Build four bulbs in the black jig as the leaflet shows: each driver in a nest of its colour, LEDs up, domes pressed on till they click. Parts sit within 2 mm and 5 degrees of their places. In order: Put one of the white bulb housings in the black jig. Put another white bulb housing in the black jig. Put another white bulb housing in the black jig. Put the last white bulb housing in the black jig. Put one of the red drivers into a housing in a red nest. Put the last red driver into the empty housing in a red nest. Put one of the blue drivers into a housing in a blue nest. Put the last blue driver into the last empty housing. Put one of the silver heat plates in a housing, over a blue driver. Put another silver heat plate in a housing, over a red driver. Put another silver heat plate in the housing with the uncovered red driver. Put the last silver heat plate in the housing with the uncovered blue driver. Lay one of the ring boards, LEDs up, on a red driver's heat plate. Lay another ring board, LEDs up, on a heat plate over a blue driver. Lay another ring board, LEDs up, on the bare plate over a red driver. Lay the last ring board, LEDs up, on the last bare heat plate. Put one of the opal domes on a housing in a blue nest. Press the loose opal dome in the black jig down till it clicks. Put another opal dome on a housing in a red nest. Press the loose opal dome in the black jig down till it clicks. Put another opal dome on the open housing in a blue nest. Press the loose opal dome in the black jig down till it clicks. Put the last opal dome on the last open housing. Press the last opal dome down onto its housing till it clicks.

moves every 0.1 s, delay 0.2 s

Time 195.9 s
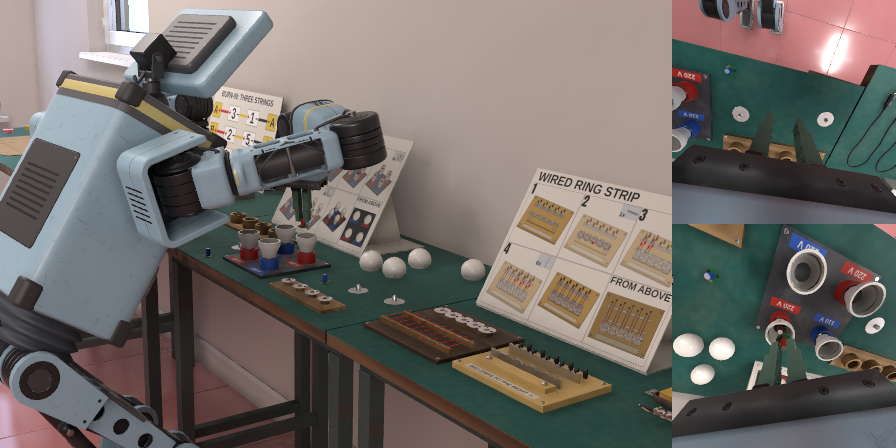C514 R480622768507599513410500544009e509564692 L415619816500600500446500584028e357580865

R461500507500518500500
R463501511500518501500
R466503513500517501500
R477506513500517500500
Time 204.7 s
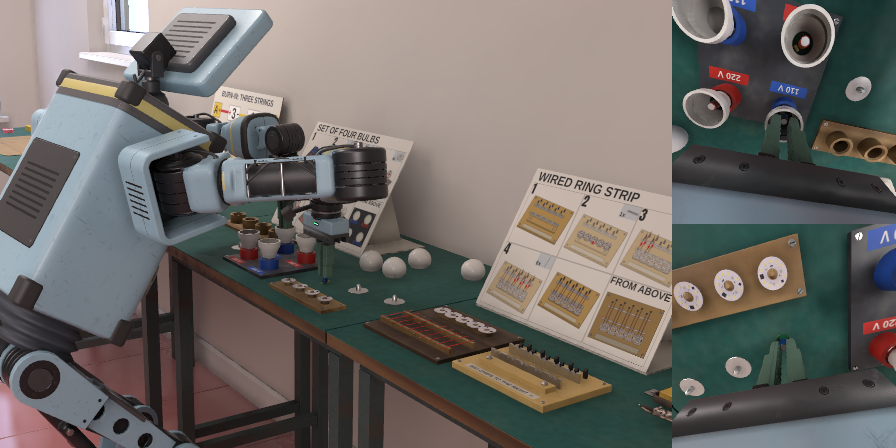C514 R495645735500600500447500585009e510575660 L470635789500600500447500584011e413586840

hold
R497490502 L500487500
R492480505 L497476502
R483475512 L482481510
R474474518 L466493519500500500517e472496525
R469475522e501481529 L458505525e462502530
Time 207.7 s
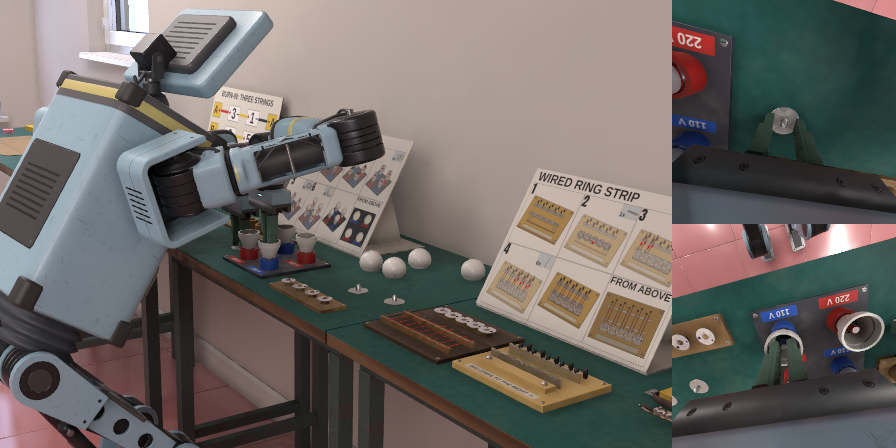C514 R464634756500600500447500585013e509564695 L442648806500600500447500585021e386594858

hold
hold
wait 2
R500490500 L501490499
R500479497 L504479497
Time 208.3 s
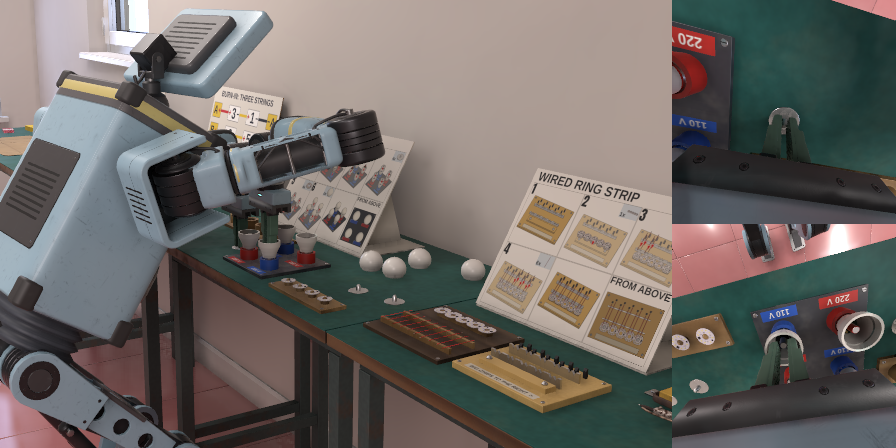C514 R464634756500600500447500585012e509564695 L442648806500600500447500585009e386594858

R501474486 L513472492
R502475473500499500516 L522470487e526482489
R503477467 L528471483e529481486
R502481467 L530473482
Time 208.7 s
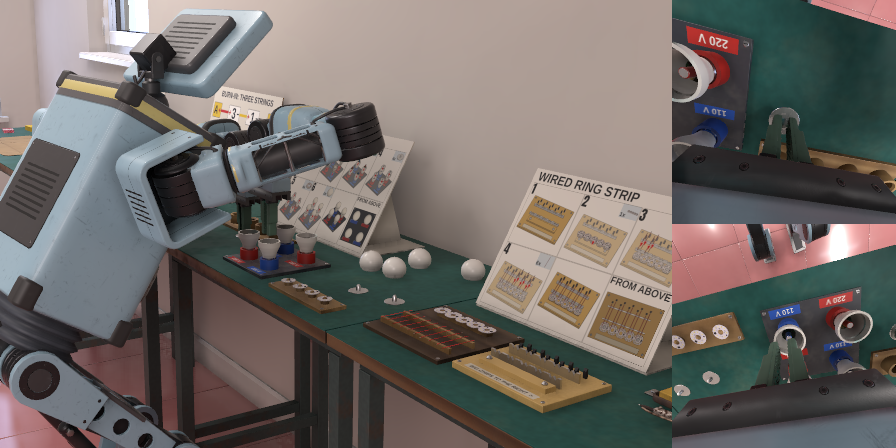C514 R464625752500600500447500585012e508561691 L446639803500600500447500585009e389590857

R501490475 L532475482
R501499484 L532479481
R501501492 L533485481
L530493483
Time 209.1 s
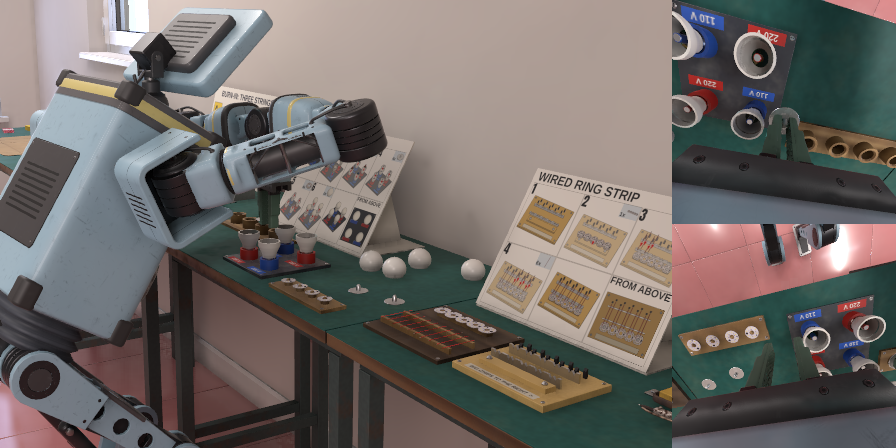C514 R465618739500600501446499584028e508558676 L460627795500600500446500584009e403583849

L519504489
L507514496
L501512500
hold
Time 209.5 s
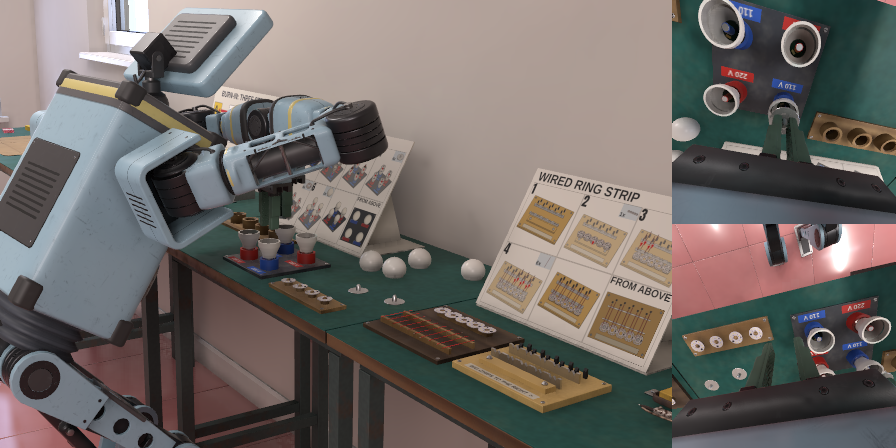C514 R465619738500600500446500584028e508558674 L470626789500600500446499584009e413581840

hold
hold
L500503500
L500506501
L500506501
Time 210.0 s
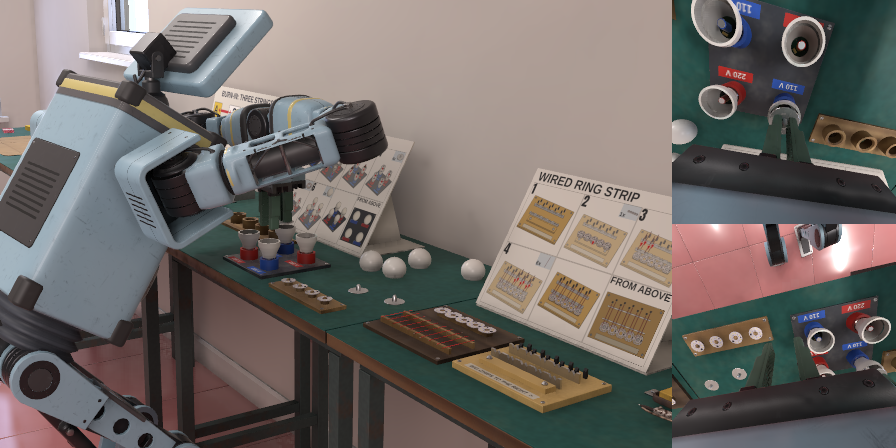C514 R465619738500600500446500584028e508558674 L470628789500600500447500585009e413583840

L500504500
hold
hold
hold
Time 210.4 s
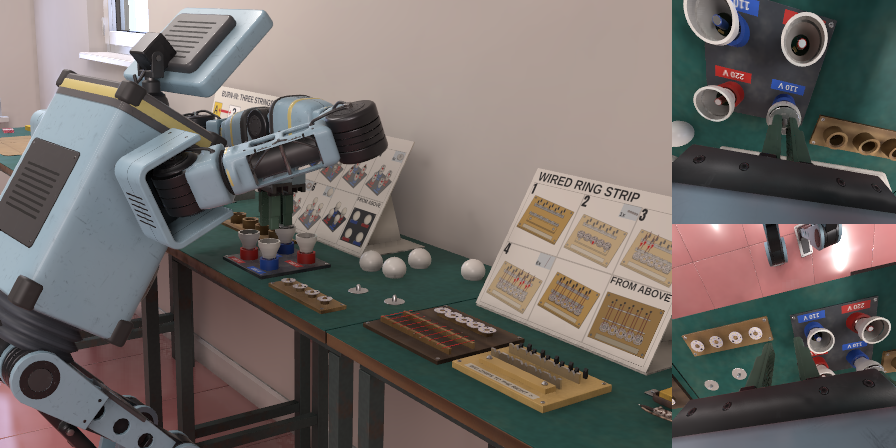C514 R465619738500600500446500584028e508558674 L470630789500600500446500584009e413584840

L500502500
L501505500
L500507500e499500501
L500506500
L500503500
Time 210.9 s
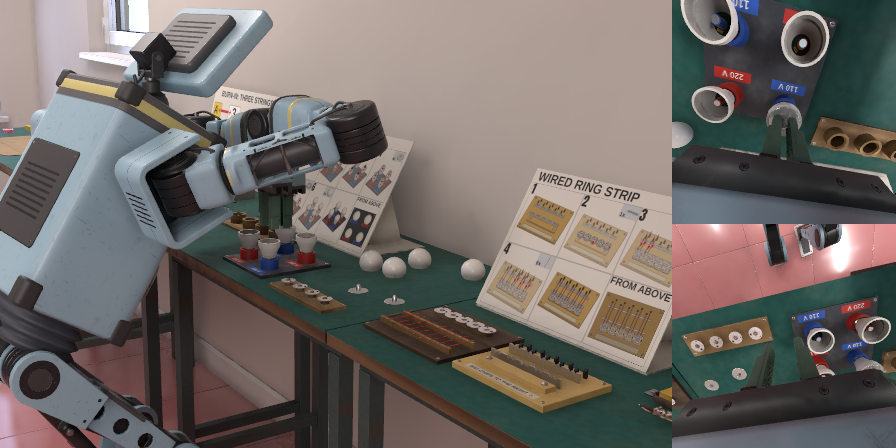C514 R465619738500600500446500584028e508558674 L471632789500600500447500585009e413585840

hold
hold
hold
L500500500500500500510
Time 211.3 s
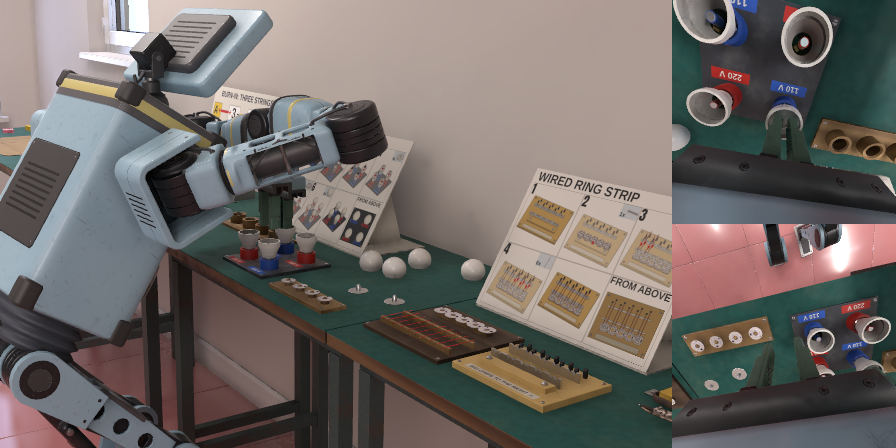C514 R465619738500600500446500584028e508558674 L470633789500600500447500585009e413585840

L500500500500500500505
hold
hold
L500494500
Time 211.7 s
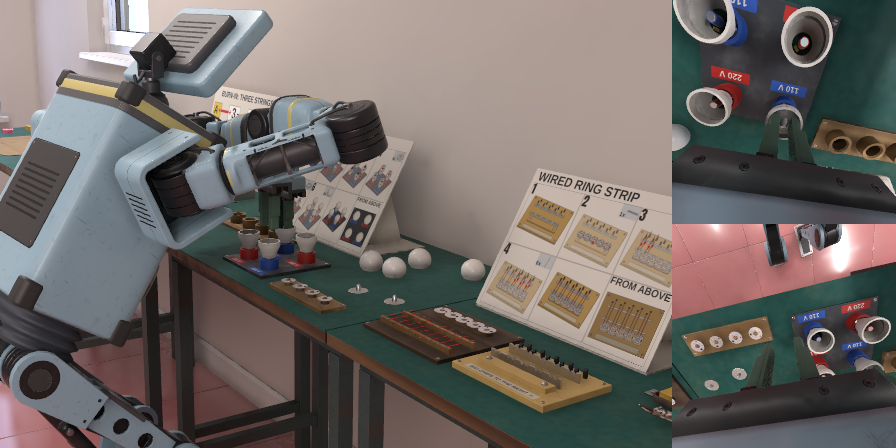C514 R465619738500600500446500584028e508558674 L470633789500600500447500585014e413585840

L500482500
L500475500
L500476500
L500483500
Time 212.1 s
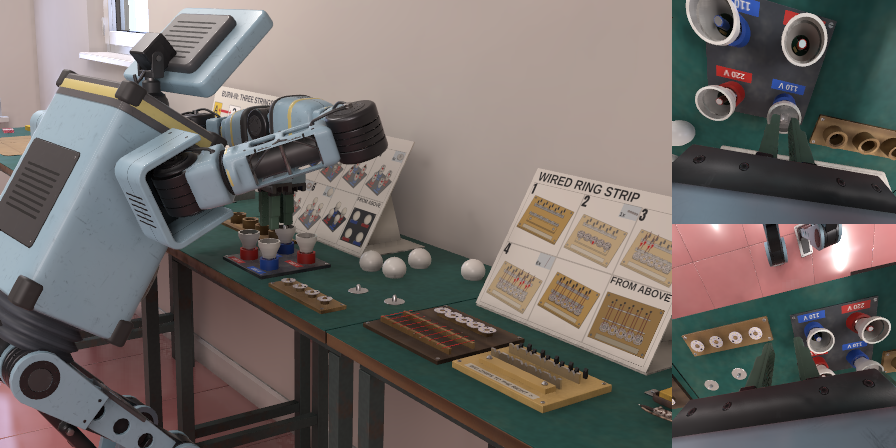C514 R465619738500600500446500584028e508558674 L471628789500600500447500584014e413583840

hold
L500499500
hold
hold
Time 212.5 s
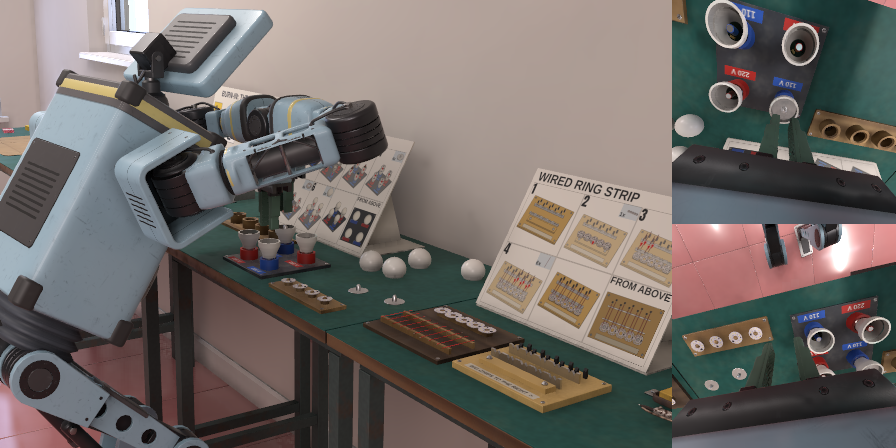C514 R465619738500600500446500584028e508558674 L471622789500600500447500584014e413579840

B498498500
B494491500
B488483500
B484477500
B482475500
B485478500
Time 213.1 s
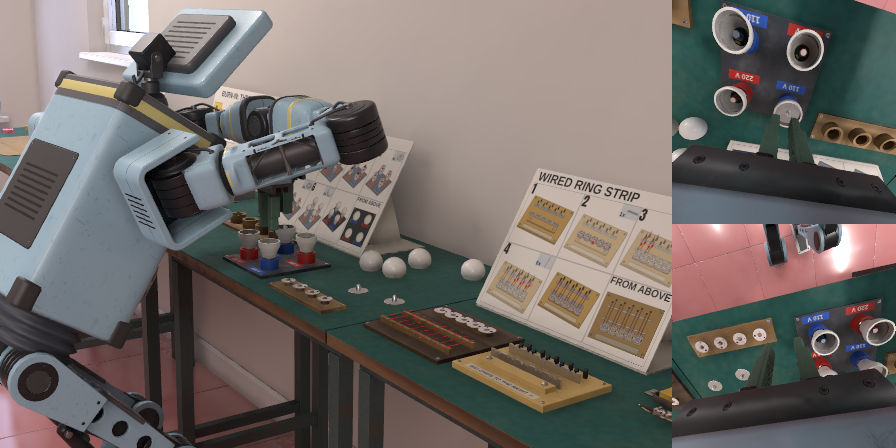C514 R465619734500600500446500584028e508558670 L471623785500600500446500584014e414579835

B490486500
hold
hold
hold
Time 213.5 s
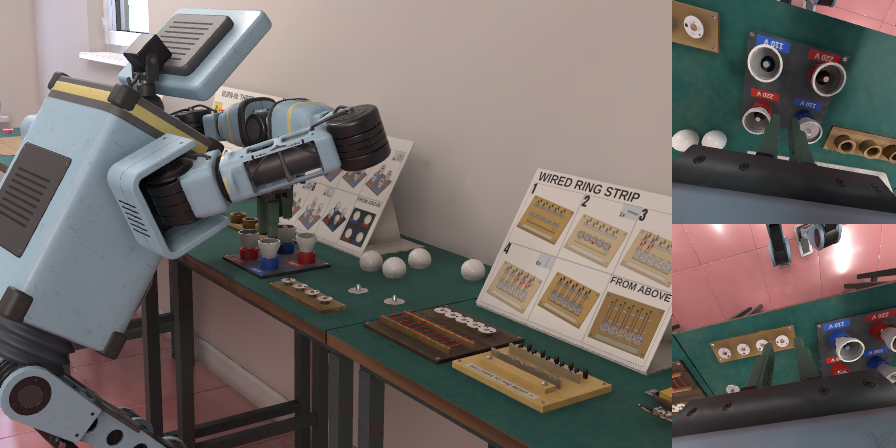C514 R465619722500600501446499584028e509558658 L471622772500600501447500585014e414579824

hold
hold
hold
hold
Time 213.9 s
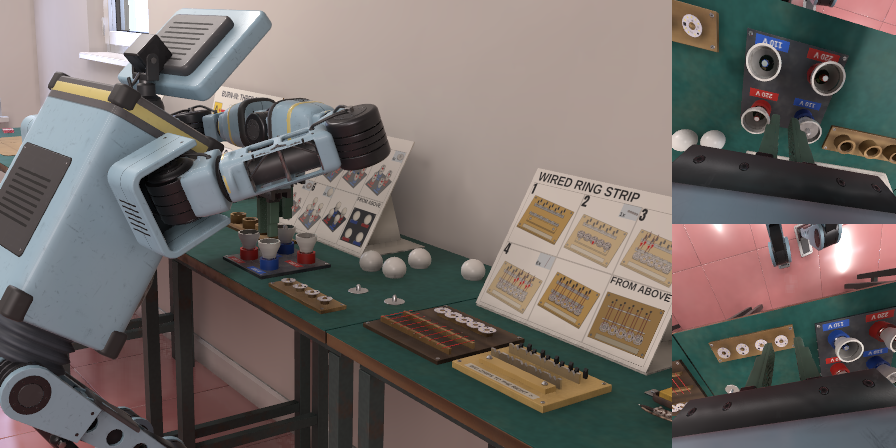C514 R465619723500600500446500584028e509558659 L471622774500600500446500584014e414579824

R509497500 L493496508500500500515
R520496499 L486492516
R533504499 L477496526
R542514499 L469503534
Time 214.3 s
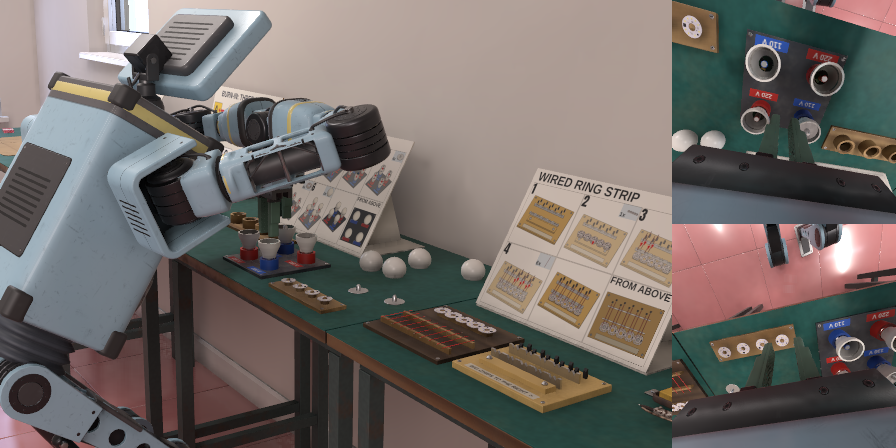C514 R467618722500600500446500584028e509559658 L470622775500600500447500584018e413579825

R546520499 L467508538
R547522499e501515484 L466509538e457505527
R546522499 L466509537
R545522499 L466509538
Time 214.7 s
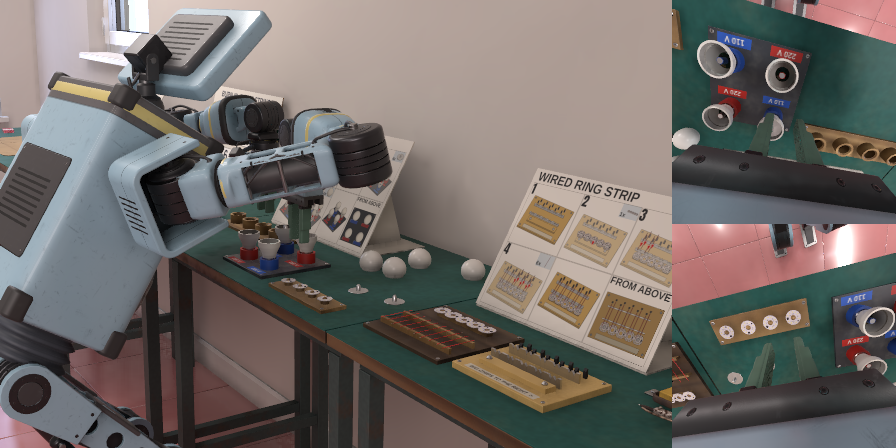C514 R484623722500600500446500584028e509566649 L457622789501600500446500584029e398581836

R543523499 L467510537
R539524500 L467510537
R528522500 L467510537e452504510
R515518500 L467510537e451502507
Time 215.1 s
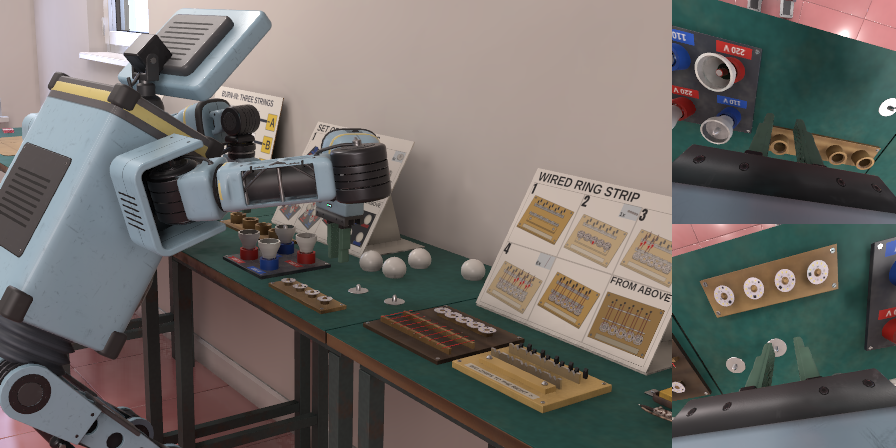C514 R504633721499600500446500584028e510572644 L442626805500600500447500585029e378584846

R506511500 L467510537e453502503
L466511537
L467511537
L467512537
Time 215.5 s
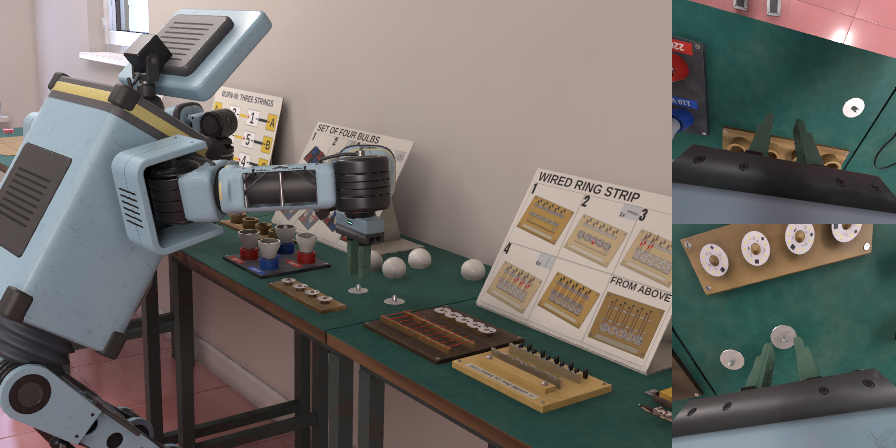C514 R512641721500600500446500584028e510576644 L428631822500600500447500585029e356586849

L468512536
L471513533
L479515524
L488515514
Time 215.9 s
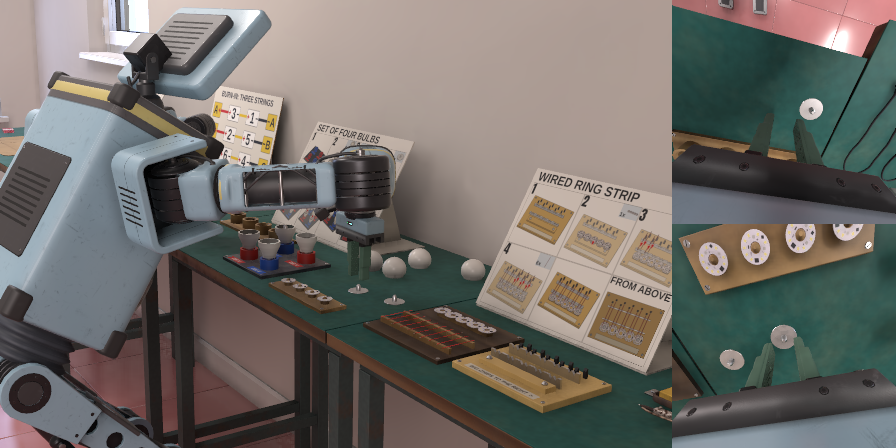C514 R512641721500600500446500584028e510576644 L413636838500600500447500585029e336587847

L495509506
hold
hold
hold
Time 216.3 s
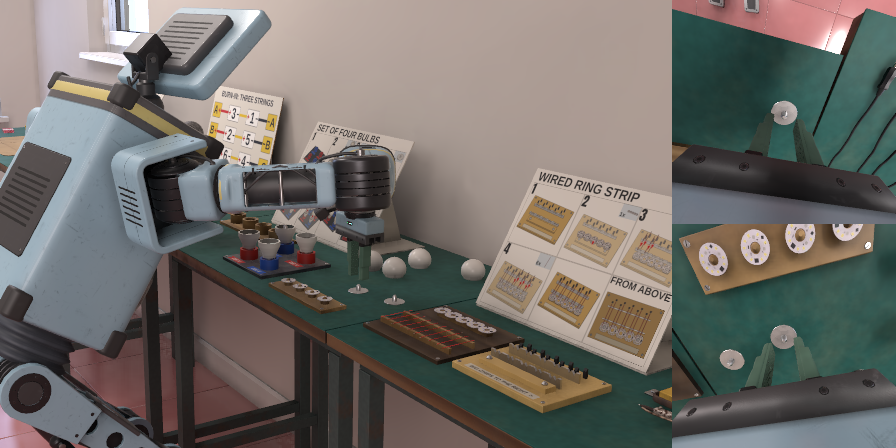C514 R512641721500600500446500584028e510576644 L406642845500600500447500585029e329588845

R500511500
R500521500
R500517500
R500508500
hold
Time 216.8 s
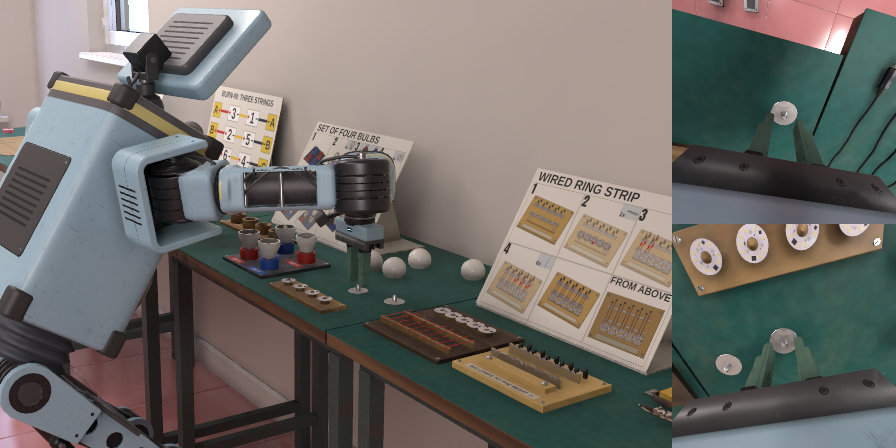C514 R512646721500600500446500584028e510578645 L406642845500600500447500585029e329588845

hold
R500500500500501500472
hold
R500500500500500500500
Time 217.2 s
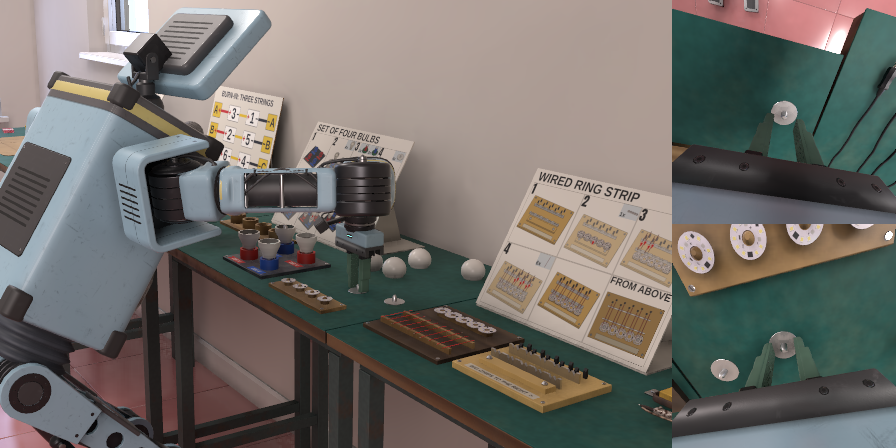C514 R512648721500600500446500584028e510579645 L406642845500600500447500585029e329588845

hold
hold
hold
R499489502
R496478507e501488506
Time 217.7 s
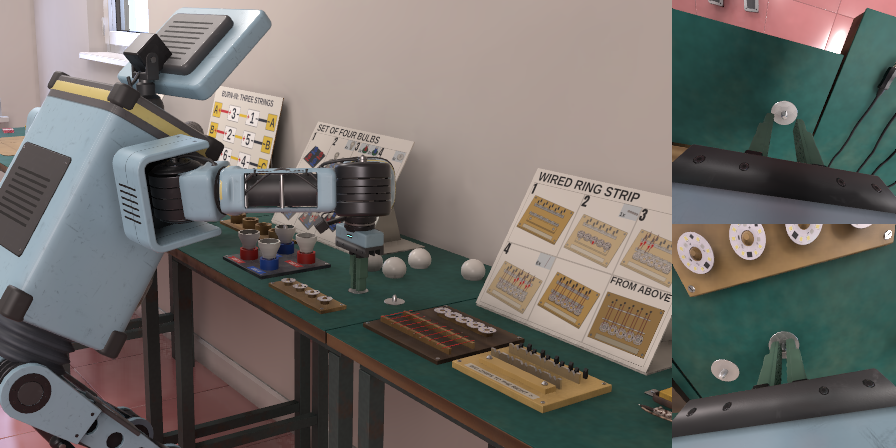C514 R512648721500600500447500585008e510579645 L407642845500600500447500585029e329588845

R488475520e502484519
R481477532
R478480538
R476483539
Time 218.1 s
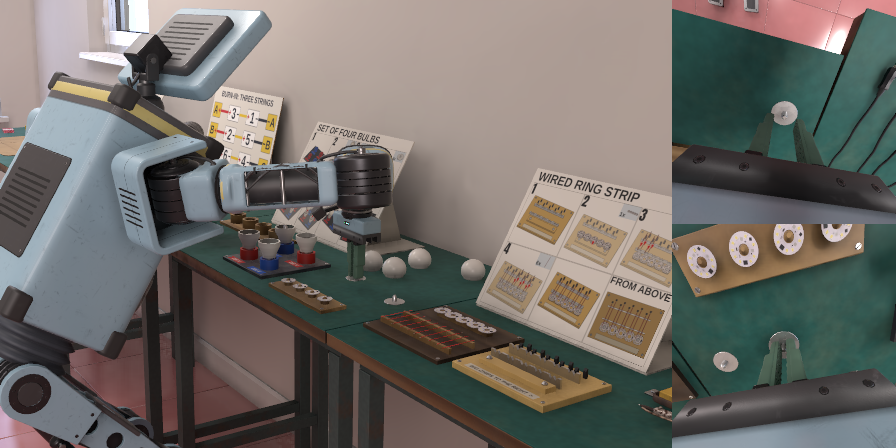C514 R510640725500600500447500585008e511574649 L406642845500600500447500585029e329588845

R476485539e499490542
R476485540e496488543
R476486540e494491542
R476487540e491491543
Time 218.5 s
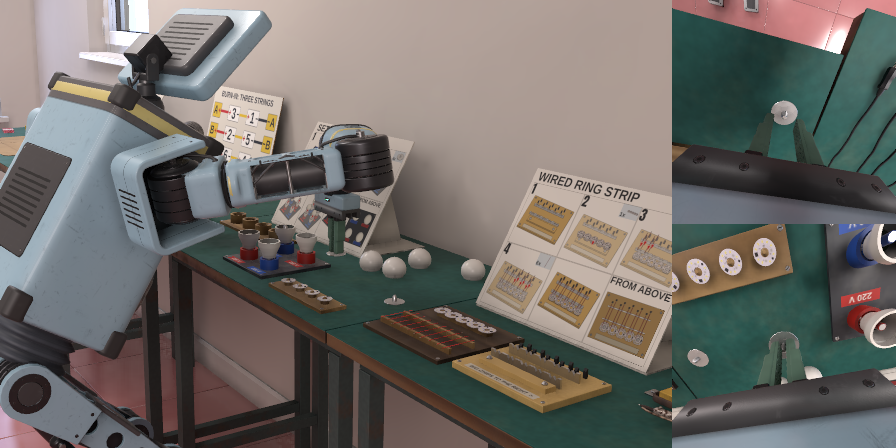C514 R499632742500600500447500585008e512570667 L407642845500600500447500585029e329588845

R477489540 L500499500
R479492537
R483500527
R490507516
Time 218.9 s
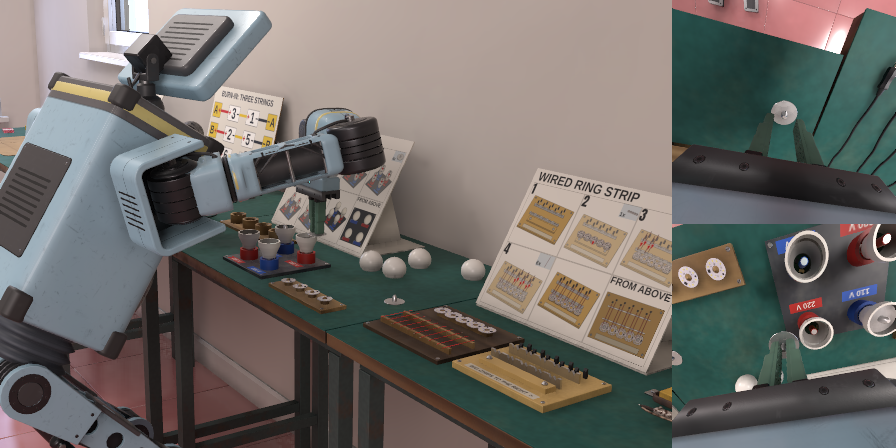C514 R489626760500600500447500585008e508566686 L406642845500600500447500585029e329588845

R496506507
hold
hold
R501503499 L500511500
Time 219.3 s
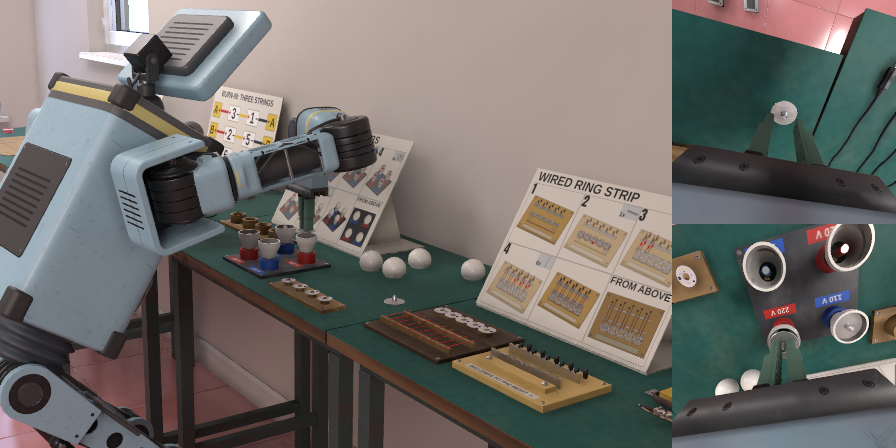C514 R484627769500600500447500585008e505567695 L406642845500600500447500585029e329588845

R501506499 L500521500
R500506500 L500517500e500501500
R500503500 L500508500e500499500
L501502500e499500500
